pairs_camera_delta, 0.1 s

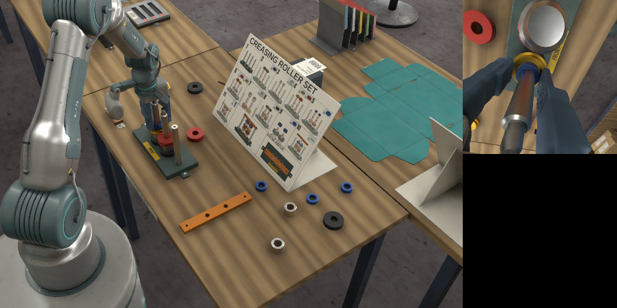R -242 -90 1512, -1 71 71, -84 38 -39, 39. Base. Camera 1111, 0 -70 -71

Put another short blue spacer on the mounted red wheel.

position x=-1 y=-3 z=-4
